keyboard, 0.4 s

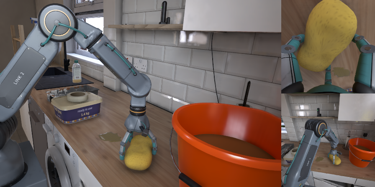R 3 425 657, 0 100 0, -98 0 20, 126, tips 0 -71 147, 62 36 147, -62 36 147. Camera 461, 1 29 96, 100 -5 0

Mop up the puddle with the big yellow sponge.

> x26 thumb 0 7 0 index -5 -3 0 middle 6 -4 0
